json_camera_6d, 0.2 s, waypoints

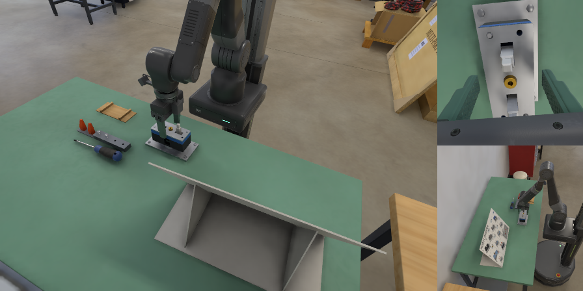R -162 -62 777, -7 70 72, 42 -63 65, 72. Base. Camera 612, 7 -70 -71
{"arm": {"position": [-0.162, -0.062, 0.777], "rotation": [-0.903, -0.349, 0.249, 0.423, -0.628, 0.653], "gripper": 0.072}, "base": [0.000, 0.000, 0.000]}

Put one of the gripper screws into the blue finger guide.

{"arm": {"position": [-0.175, -0.074, 0.771], "rotation": [-0.907, -0.344, 0.243, 0.415, -0.631, 0.655], "gripper": 0.032}, "base": [0.000, 0.000, 0.000]}
